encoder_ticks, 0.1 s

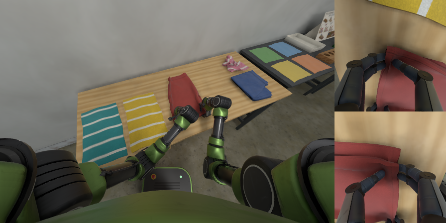R joints 11 6 111 24 -81 148, 550 -268 817, 5 2 -100, -91 -42 -5, 25, tips 0 -20 143, 12 21 145, -12 23 145. L joints -47 15 99 -41 -97 -119, 474 -80 817, 5 2 -100, 90 44 5, 12, tips 0 13 140, 12 -16 143, -12 -16 144. Torso joints 538. Base. Head 0 57. Camera 102 -1 1530, 54 0 -84, 0 -100 0
2178,2121,3314,2321,1124,3728,25,0,-20,143,12,21,145,-12,23,145,1518,2222,3179,1580,948,696,12,0,13,140,12,-16,143,-12,-16,144,538,0,0,2048,2048,2701

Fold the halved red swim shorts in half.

2178,2120,3312,2320,1126,3727,7,0,-8,139,12,10,142,-12,13,142,1519,2223,3178,1581,948,695,10,0,12,142,12,-13,144,-12,-13,144,538,0,0,2048,2048,2701
